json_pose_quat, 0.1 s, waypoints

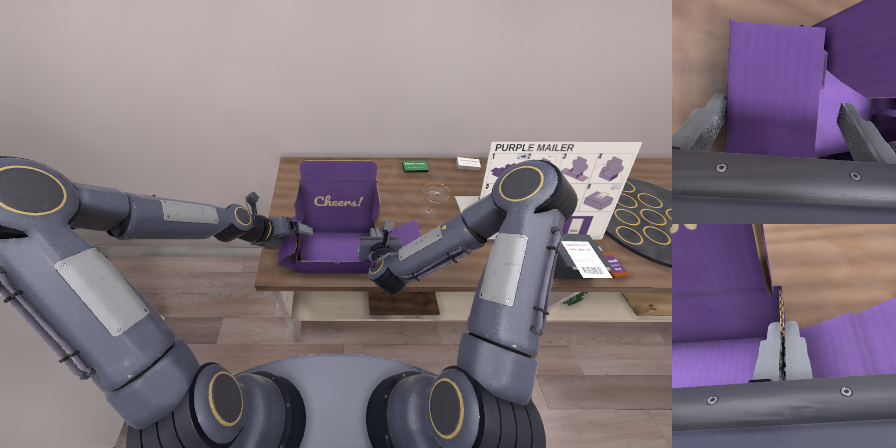R 526 -118 854, 88 0 -47, 0 -100 0, 2. L 495 122 877, 39 -48 -78, -2 -85 52, 96. Base. Head 0 52. Camera 48 0 1511, 61 0 -79, 0 -100 0
{"right": {"position": [0.526, -0.118, 0.854], "rotation": [0.001, -0.857, 0.000, -0.515], "gripper": 0.002}, "left": {"position": [0.495, 0.122, 0.877], "rotation": [0.266, 0.943, 0.045, 0.196], "gripper": 0.096}, "base": [0.000, 0.000, 0.000], "head": [0.000, 0.908]}

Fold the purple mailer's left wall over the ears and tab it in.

{"right": {"position": [0.525, -0.118, 0.848], "rotation": [0.000, -0.857, 0.000, -0.516], "gripper": 0.000}, "left": {"position": [0.494, 0.110, 0.885], "rotation": [0.270, 0.941, 0.048, 0.198], "gripper": 0.082}, "base": [0.000, 0.000, 0.001], "head": [-0.017, 0.908]}
